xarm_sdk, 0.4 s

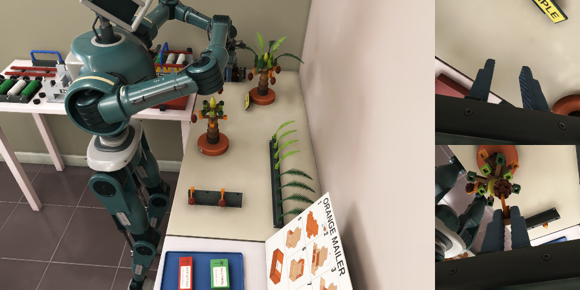R 359 94 1167, -4 -14 -99, 97 -25 0, 10. L 379 414 1011, 0 1 -100, 45 -89 -1, 35. Base. Camera 429 -978 1823, -5 75 -66, 100 7 0
right.set_servo_cartesian([358.5, 94.4, 1166.9, 180.0, 8.6, 75.4])
right.set_gripper_position(77)
left.set_servo_cartesian([378.9, 414.4, 1011.0, -179.5, -0.2, 26.8])
left.set_gripper_position(269)
base.move(0.0, 0.0, 0.0)

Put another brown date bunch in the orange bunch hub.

right.set_servo_cartesian([340.8, 156.4, 1121.7, 179.5, 7.9, 90.4])
right.set_gripper_position(0)
left.set_servo_cartesian([378.9, 414.5, 1010.7, -179.5, -0.1, 26.8])
base.move(0.0, -0.2, 0.0)
